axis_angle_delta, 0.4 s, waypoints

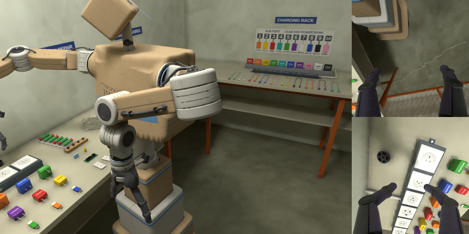R 433 -492 1010, 6 3 -100, -43 90 0, 60, tips 0 -39 146, 0 38 147. L 315 277 1049, 1 0 -100, 0 100 0, 126, tips 0 75 146, 0 -74 147. Base. Camera 608 716 1587, -68 -58 -46, -63 77 -4

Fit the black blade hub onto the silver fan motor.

right position: 0.0 -0.1 0.0; rotation: 0.51 -0.85 -0.12 0.1; thumb: 0.0 0.0 0.0; index: 0.0 0.0 0.0
left position: 0.0 -0.1 0.0; rotation: 0.69 -0.72 0.04 0.1
base: 2.0 0.1 1.4
